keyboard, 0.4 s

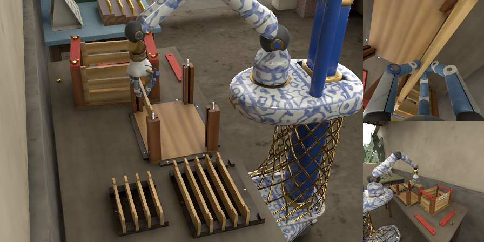R -146 972 1494, 4 100 2, -96 4 -28, 5, tips 0 -14 146, 6 6 143, -6 6 143. Base. Camera 1953, 0 59 80, 100 0 0

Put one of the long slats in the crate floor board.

> a1 f70 x5
